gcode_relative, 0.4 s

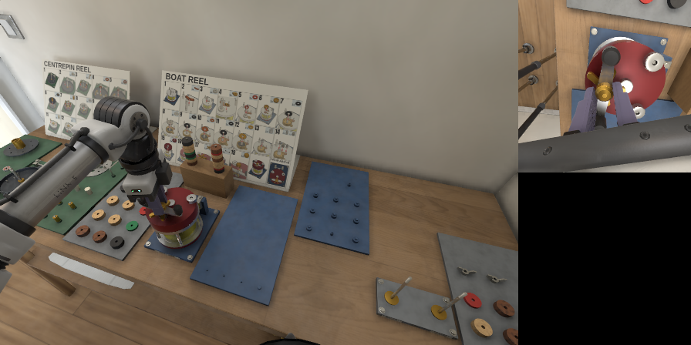R 526 354 162, 0 0 -100, 93 36 0, 23. Base. Head 18 43. Camera 249 25 602, 70 23 -68, 31 -95 0

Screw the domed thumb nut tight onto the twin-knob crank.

G91 G1 X0.0 Y0.0 Z0.0 A0.0 B-0.2 C-48.0 S0.0
